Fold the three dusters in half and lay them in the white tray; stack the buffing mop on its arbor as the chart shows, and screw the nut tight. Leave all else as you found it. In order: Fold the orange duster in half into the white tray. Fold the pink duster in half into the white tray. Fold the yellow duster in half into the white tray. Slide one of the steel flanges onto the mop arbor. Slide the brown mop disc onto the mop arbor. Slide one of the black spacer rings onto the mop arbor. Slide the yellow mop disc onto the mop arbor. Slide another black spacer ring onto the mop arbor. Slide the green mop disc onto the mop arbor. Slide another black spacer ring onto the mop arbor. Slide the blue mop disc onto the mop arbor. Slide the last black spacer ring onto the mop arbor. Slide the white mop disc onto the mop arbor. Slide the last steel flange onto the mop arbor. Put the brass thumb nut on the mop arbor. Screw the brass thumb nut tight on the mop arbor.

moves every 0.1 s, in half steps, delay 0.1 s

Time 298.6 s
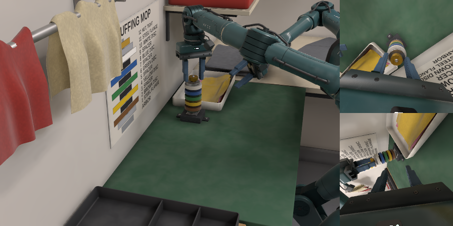C526 R558647614424547456540588523050e654605687 L521637594500600500408500460044e560588530

L500500500500400500500
L500500500500400500500e504492503
L500500500500400500500
L500500500500402500500
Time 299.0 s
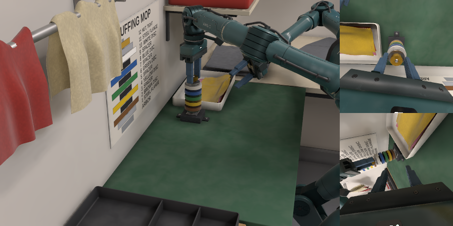C526 R558647614424547456540588523050e654605687 L521638594500600500460500408044e561587531

L500500500500400500500e506490501
L500500500500400500500
L500498500500400500500
L500500500500402500500
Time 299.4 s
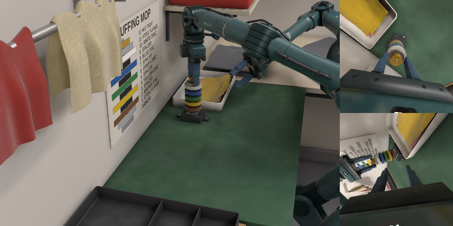C526 R558647614424547456540588523050e654605687 L521638594500600500533500406044e562585531

L500500500500400500500e506488503
L500500500500400500500
L500500500500400502500
L500500500500406500500
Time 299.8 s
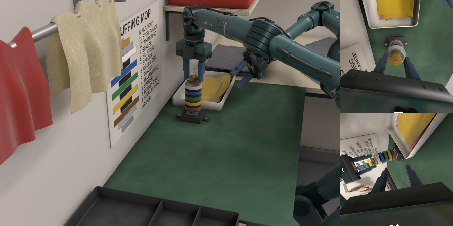C526 R558647614424547456540588523050e654605687 L521638594500600500588500453044e562584532

L500500498500442500500
L500500500500480500500
hold
L500500500500500500500
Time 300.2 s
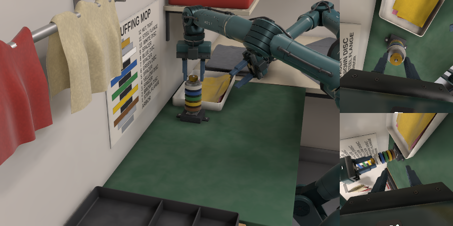C526 R558647614424547456540588523050e654605687 L521638594500600500599500487044e563583532

hold
L500500500500500500460
L500500500500500500460
L500500500500500500460
L500500500500500500466
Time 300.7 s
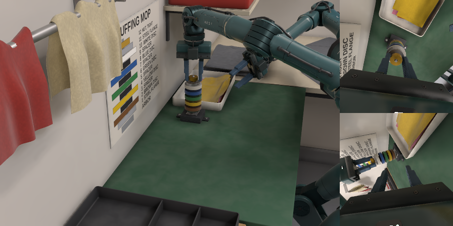C526 R558647614424547456540588523050e654605687 L521638594500600500599500487031e563583532

hold
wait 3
L500500500500534500500e502498502
L500500500500568500500
L500500500500582500500
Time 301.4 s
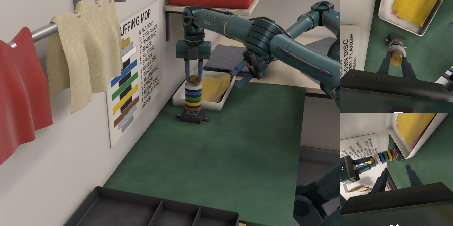C526 R558647614424547456540588523050e654605687 L521638594500600500597500478030e563583532

L500500500500582500500
L500500500500582500500e498502500
L500500500500582500500
L502500500500582500500
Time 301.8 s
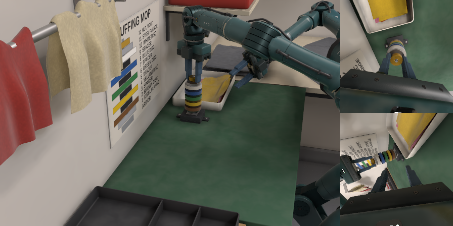C526 R558647614424547456540588523050e654605687 L520638594500600500567500425030e562584531

L500500500500582498500
L500500500500582498500e498506500
L502500500500582498500
L502500500500582500500
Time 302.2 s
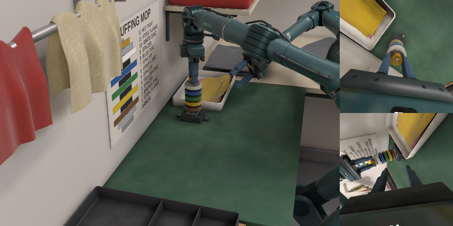C526 R558647614424547456540588523050e654605687 L520638594500600500511500401030e561586531

L502500500500582498500
L502500500500582498500e500502500
L502500500500582498500
L502500500500582498500
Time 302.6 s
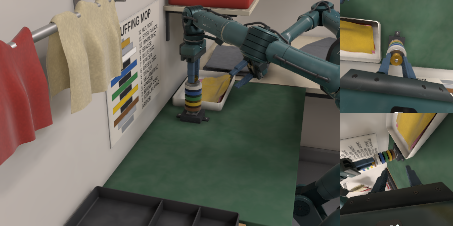C526 R557648614424547456540588523050e654605687 L520638594500600500452500412030e561587531

L502500500500582498500
L502500500500582498500e500502498
L502500500500582498500
L502500500500582498500
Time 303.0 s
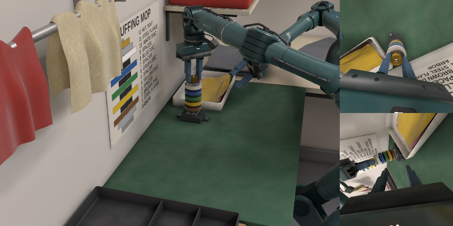C526 R558648614424547456540588523050e654605687 L520638594500600500410499456030e560588531

L502500500500582498500
L502500500500582498500
L502500500500582498500e501502496
L502500500500582498500
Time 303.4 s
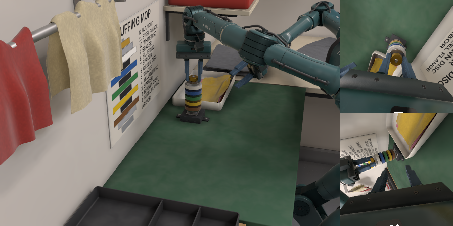C526 R558647614424547456540588523050e654605687 L520638594499600500401499516030e560590530

L502500500500582498500
L502500500500582498500
L502500500500582498500e500502502
L502500500500582498500
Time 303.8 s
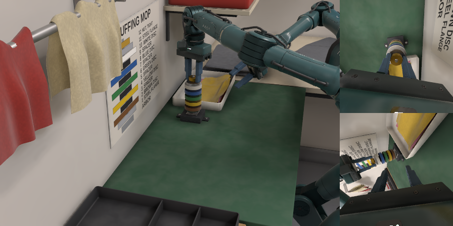C526 R558647614424547456540588523050e654605687 L520638594499600500429499570030e559590530

L502500500500582498500
L500500500500582498500
L500500500500582500500e500498500
L502500500500582500500
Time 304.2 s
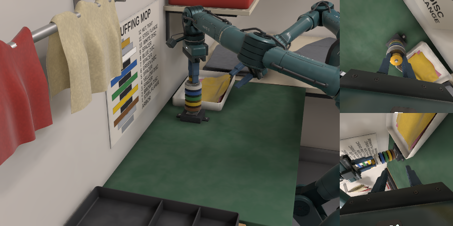C526 R558647614424547456540588523050e654605687 L520638594500600500482500598030e559591530

L500500500500582500500
L500500500500582500500
L500500500500576500500
L500500500500548500500
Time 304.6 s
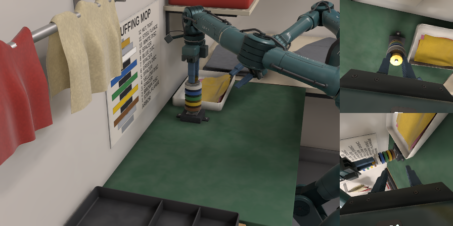C526 R558648614424547456540588523050e654605687 L521638594500600500543500590030e559592530

hold
L500498500500502500500
hold
L502498500500500500514
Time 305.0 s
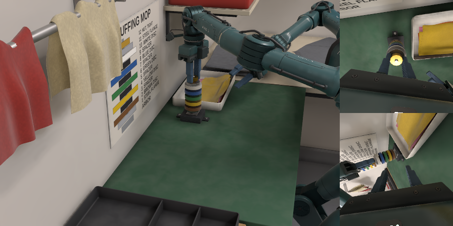C526 R558648614424547456540588523050e654605687 L520638594500600500561500579030e559593530

hold
L500500500
hold
hold
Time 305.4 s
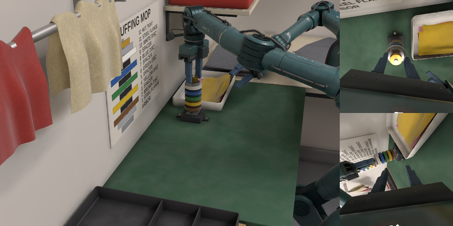C526 R558647614424547456540588523050e654605687 L521638594500600500561500579044e559592530

hold
L500500500500458500500e502492502
L500500500500418500500
L500498500500402500500
L500500500500400500500
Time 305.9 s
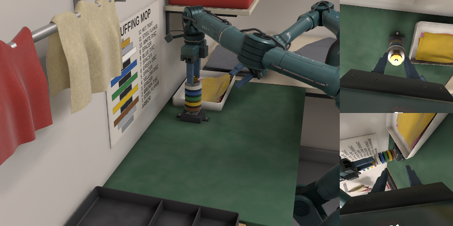C526 R558647614424547456540588523050e654605687 L521638594500600500535500594044e559592530

L500502500500400500500e502492502
L500502500500400500500
L500498500500400500500
L500498500500402500500
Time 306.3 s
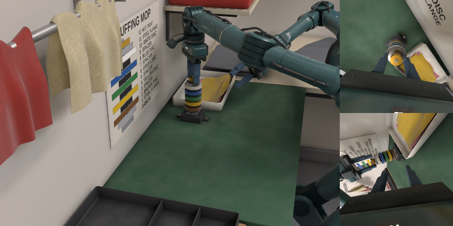C526 R558647614424547456540588523050e654605687 L521638594500600500461500592044e559591530

L500500500498402500500e506492503
L500502500500400500500
L500500500500400500500
L500500498500400500500e502492500
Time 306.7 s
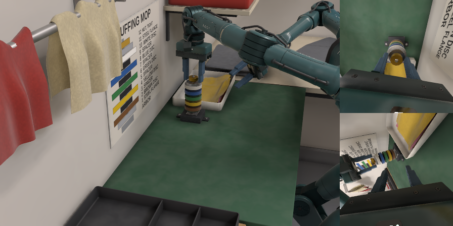C526 R558647614424547456540588523050e654605687 L521638594500600500409500541044e560590530

L500500500500400500500
L500500500500400500500
L500500500500402500500
L500500500500402500500e503490505
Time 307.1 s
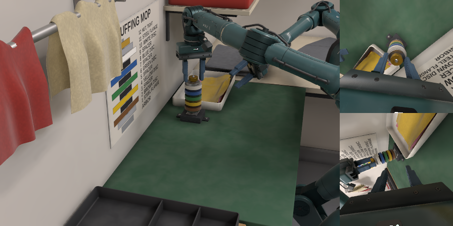C526 R558647614424547456540588523050e654605687 L521638594500600500405500468044e560589530

L500500500500400500500
L500500500500400500500
L500500500500402500500e504492503
L500500500500400500500
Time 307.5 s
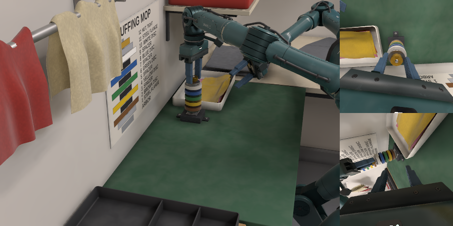C526 R558647614424547456540588523050e654605687 L521638594500600500452500412044e561587530

L500498500500400500500
L500500498500400500500e504490503
L500500500500400500500
L500500500500400500500
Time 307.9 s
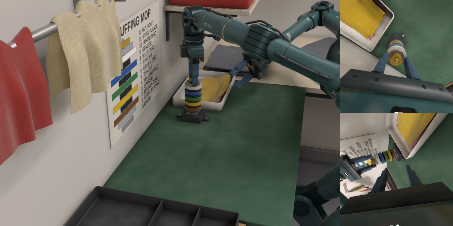C526 R558648614424547456540588523050e654605687 L521638594500600500524500403044e561585531

L500500500500400500500
L500500500500402500500e506490503
L500500500500402500500
L500500500500406500500
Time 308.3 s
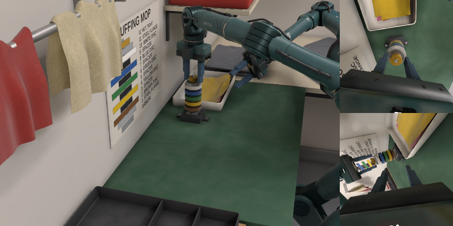C526 R558647614424547456540588523050e654605687 L521638594500600500584500445044e562584532

L500500500500442500500
hold
hold
hold
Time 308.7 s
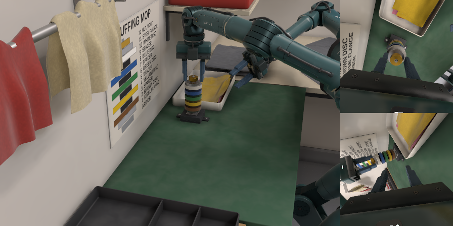C526 R558647614424547456540588523050e654605687 L521638594500600500599500487044e563583532

L500500500500500500460
L500500500500500500460
L500500500500500500460
L500500500500500500466
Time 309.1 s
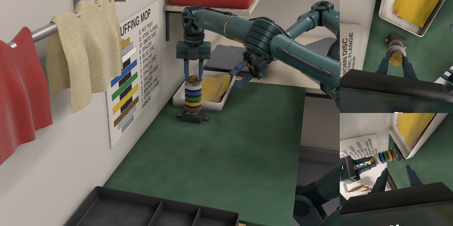C526 R558647614424547456540588523050e654605687 L521638594500600500599500487031e563583532

hold
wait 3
L500500500500532500500
L500500500500564500500e500500500
L500500500500576500500
